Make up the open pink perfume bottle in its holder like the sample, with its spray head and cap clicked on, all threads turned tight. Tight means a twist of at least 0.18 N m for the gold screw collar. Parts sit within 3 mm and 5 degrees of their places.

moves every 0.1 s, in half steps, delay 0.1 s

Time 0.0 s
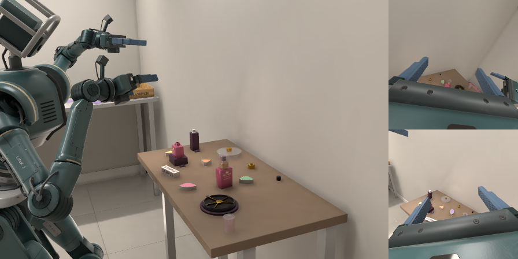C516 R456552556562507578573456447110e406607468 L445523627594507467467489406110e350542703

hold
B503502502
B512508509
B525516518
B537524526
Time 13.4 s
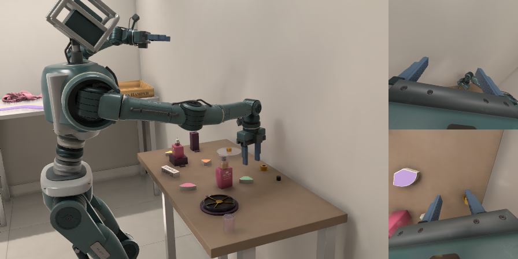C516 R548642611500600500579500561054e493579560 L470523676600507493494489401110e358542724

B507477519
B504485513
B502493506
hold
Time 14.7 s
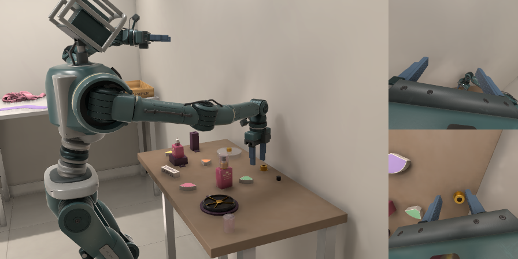C516 R553643611500600500566500576054e501579558 L471523672600507499499489401110e357542713

R514508494500406500500
R516508495500402500500
R514510496501406498500
R512512495501416498488
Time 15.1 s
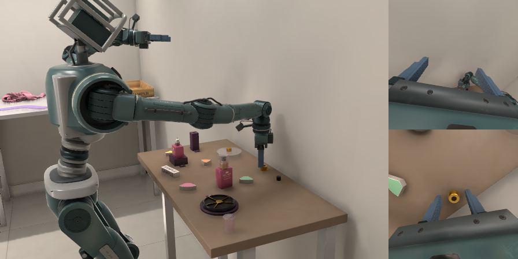C516 R557644610499600500508500600054e500578563 L471523672600507499499489401110e357542713

R509520496498444499500
R508524498498470499500
R504518500
R503508499500498500500
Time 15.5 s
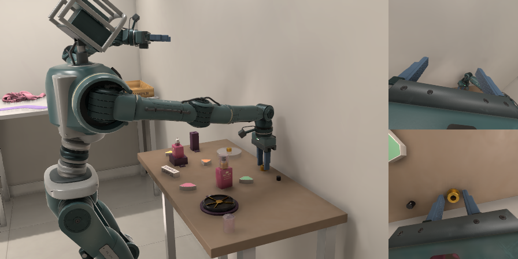C516 R559648610500600500465500594042e498579568 L471523672600507499500489401110e357542713

hold
hold
hold
hold
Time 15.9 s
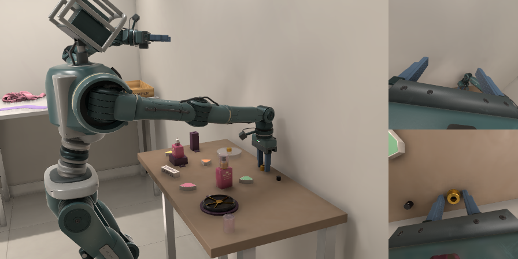C516 R559649610500600500464500593042e497579570 L471523672600507499499489401110e357542713

R500500500500500500460
R500500500500500500460
R500500500500500500460
hold
hold
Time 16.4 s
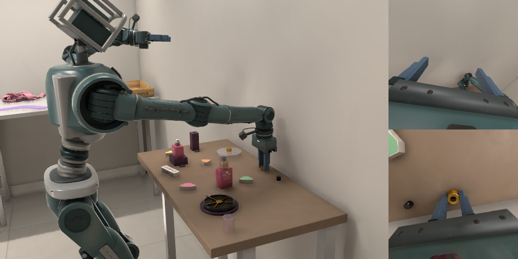C516 R559649610500600500464500593027e497579570 L471523672600507499499489401110e357542713

hold
R498496499500498500500
R495472502500490500500
R484450505500480500500
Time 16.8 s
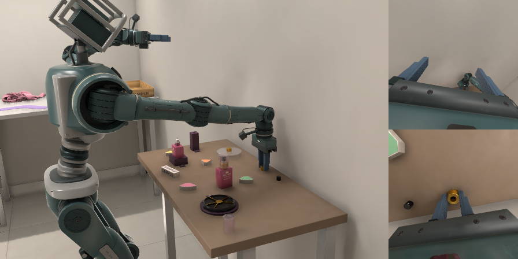C516 R559649610500600500464500593026e497579569 L471523672600507499499489401110e356542713

R460446515500470500500
R435458524499464502500
R415464531499460502500
R403464536501456503500
